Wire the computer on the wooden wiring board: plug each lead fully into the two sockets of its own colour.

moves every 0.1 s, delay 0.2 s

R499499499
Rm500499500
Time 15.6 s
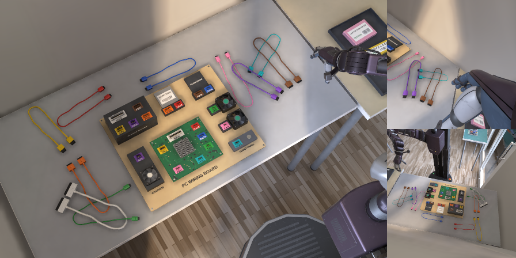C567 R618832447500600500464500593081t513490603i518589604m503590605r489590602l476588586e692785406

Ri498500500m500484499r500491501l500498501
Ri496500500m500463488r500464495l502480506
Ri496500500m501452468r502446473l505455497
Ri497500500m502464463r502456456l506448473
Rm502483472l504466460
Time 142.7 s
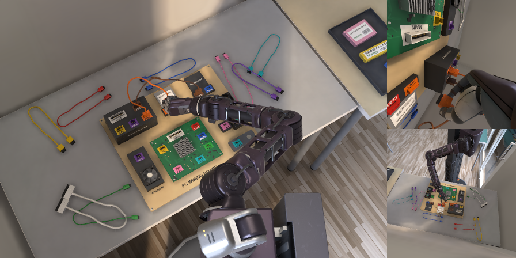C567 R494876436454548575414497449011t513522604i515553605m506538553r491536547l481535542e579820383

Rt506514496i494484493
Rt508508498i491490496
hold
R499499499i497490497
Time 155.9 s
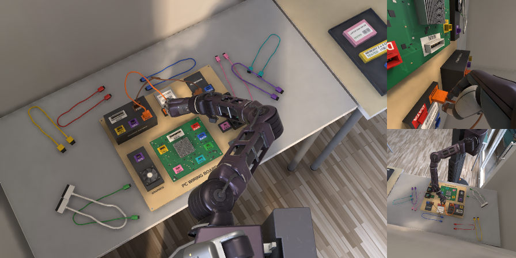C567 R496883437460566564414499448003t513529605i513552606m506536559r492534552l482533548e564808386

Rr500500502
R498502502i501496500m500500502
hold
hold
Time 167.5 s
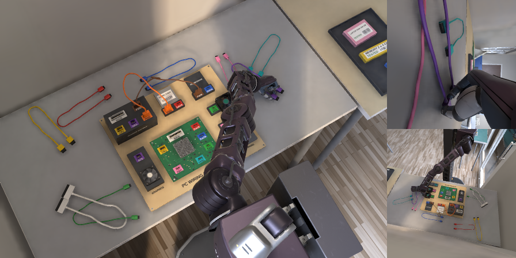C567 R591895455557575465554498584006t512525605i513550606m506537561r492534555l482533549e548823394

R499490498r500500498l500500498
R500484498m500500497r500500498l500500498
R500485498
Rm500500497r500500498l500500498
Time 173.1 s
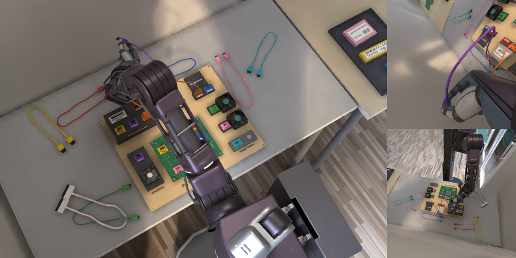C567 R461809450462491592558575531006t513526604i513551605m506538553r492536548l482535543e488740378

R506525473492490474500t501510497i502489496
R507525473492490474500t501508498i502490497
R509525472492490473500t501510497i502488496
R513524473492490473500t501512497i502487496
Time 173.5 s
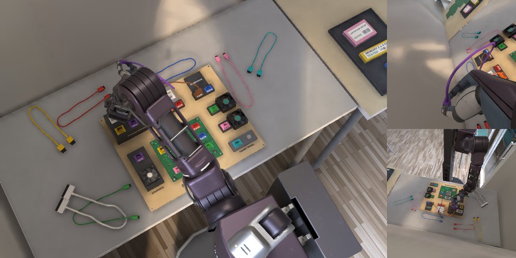C567 R461820439450518585578552535006t512526604i513551605m506538553r492536547l482535543e482742375

R516523473491490474500t501514496i502485495
R519522473490490474500t502516495i502484494
R514519474491491476500t502518494i502482493
R501515476493493481500t502516495i502484494
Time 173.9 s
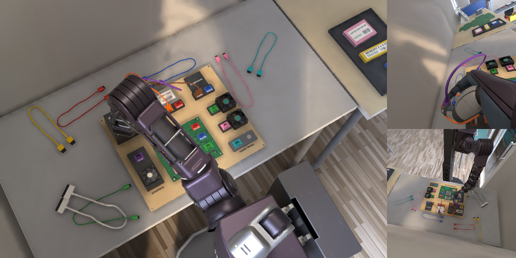C567 R467833426452550572587521544005t512526604i514550606m506538553r492536547l482535543e475745370

R491521481495496487500t502514496i503486495e493516506
R486536487498498494500t501509498i502491497e494533521
R489547495t501508498i501492497e492547525
R494552498i501491497
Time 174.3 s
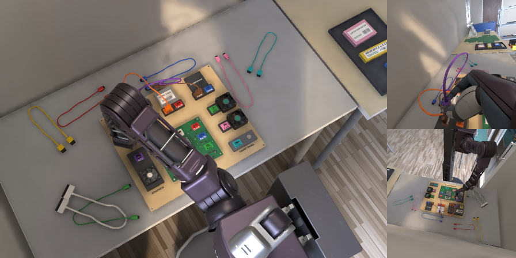C567 R468841417460566563586504550005t512526604i513550606m506538553r492536547l482535543e472748369

R499546498t501511497i501489496
R501536498t501513496i502487496
R502523499t502515495i502485494
Rt502516495i503484494
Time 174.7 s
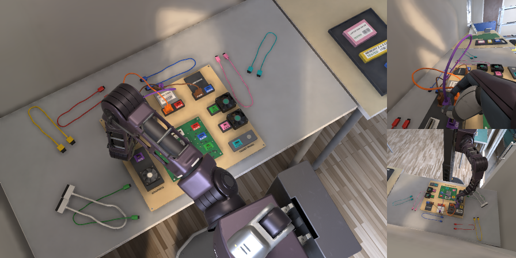C567 R464861416461567563586503550006t512526604i513551606m506538553r492536547l482535543e470768378

Rt501511497i502489496
R500499499t501508498i501492498
hold
hold
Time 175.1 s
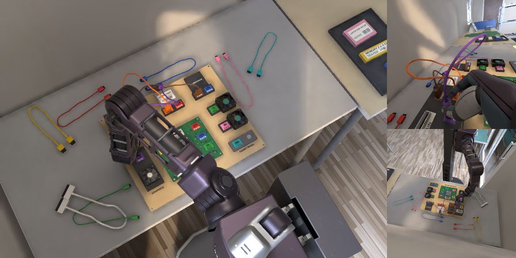C567 R465867416460567563586503551005t512526604i513550606m506538553r492536547l482535543e470774381

Ri502491497
hold
hold
hold
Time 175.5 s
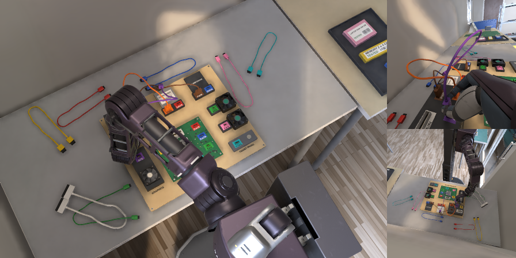C567 R465867416460567563586503551006t512526604i513551606m506538553r492536547l482535543e470774381

hold
hold
hold
R500503499502502496500
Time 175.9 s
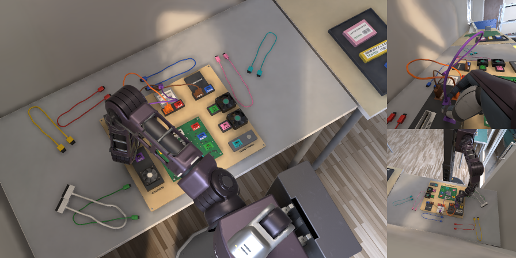C567 R465867416460567563586503551006t512526604i514551606m506538553r492536547l482535543e470774381

R500506500504503493500
R500506500504503495500
R501504500502501498500
R501503499
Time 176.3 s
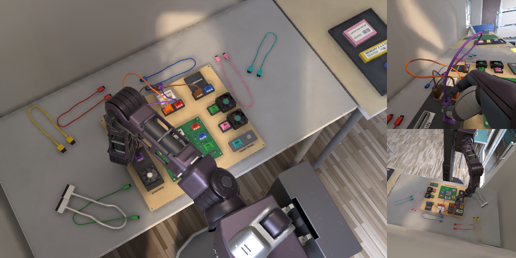C567 R465868417465567565587498549006t512526604i514551606m506538553r492536547l482535543e470777381

R501503499
hold
Rt501509497i501491497m500500501
Rt500511496i501489496
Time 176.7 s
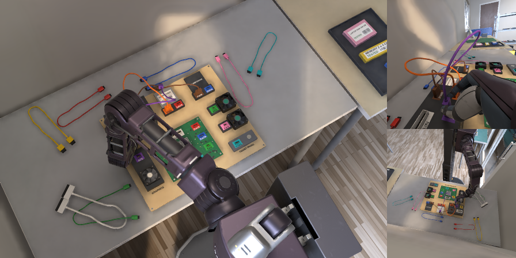C567 R465870417467567567588495548006t513526605i514551606m506538553r492536547l482535543e469780381

Rt500513496i501487495
R500501500499500500500t501515495i502485494m500500499
R500501500494500498500t501517495i503483494
R500500500489500495500t501518494i503483493
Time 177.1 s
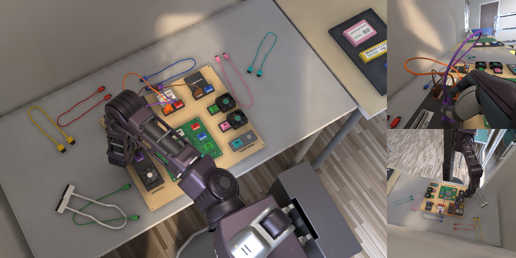C567 R465870417467567567588495548005t513526604i513550605m506538554r492536547l482535543e469780381

R500500500486500493500
R500500500486500493500t500517494
R499501501485499493500
R499501501486500493500
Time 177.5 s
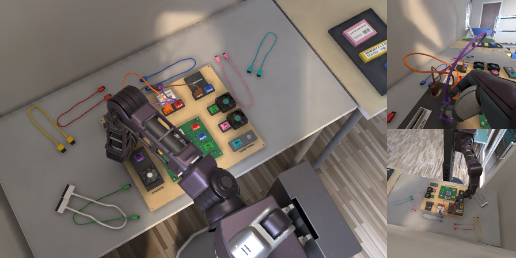C567 R465870417471576558587496548005t514526604i513550605m506538552r492536547l482535543e471776382

R499500501486500493500
R499500501486500492500
R499500501486500492500
R499501501487501493500t498517494i503482493e520504518
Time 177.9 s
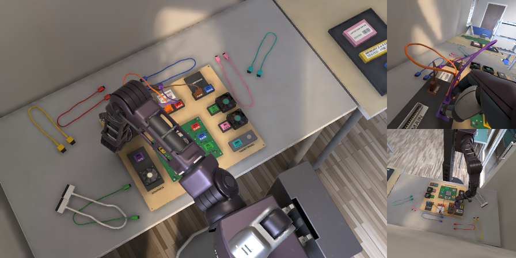C567 R465870417480589542587497549005t514527604i513550605m506538552r492536547l482535543e474771384

R500502499491501495500
R501502498e510507510
Rt500517494e504504504
R501502498499500500500
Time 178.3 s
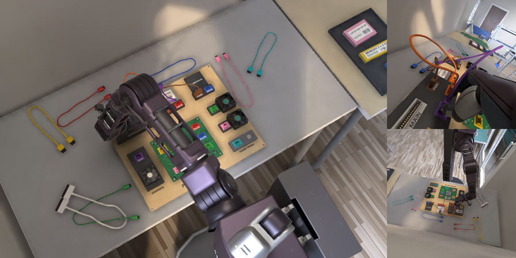C567 R465870417489596526587497549005t514527604i513550605m506538552r492536547l482535543e479771389

hold
hold
R500504498t501521492i504478490
R500505497t503531485i507469482m500500501
